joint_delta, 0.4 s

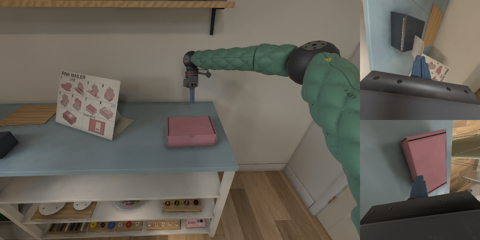R joints 103 19 -113 65 127 -100 -51, 886 -89 156, -47 -1 -88, -88 -3 47, 0. L joints 116 110 -112 110 76 -41 -82, 613 809 174, 82 6 -57, 57 5 82, 0. Torso joints 605. Base. Head -2 35. Camera 147 3 561, 81 -3 -58, -3 -100 0

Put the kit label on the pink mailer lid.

R501499500500500500500500 L501476485616361466691500 T499 B500500500
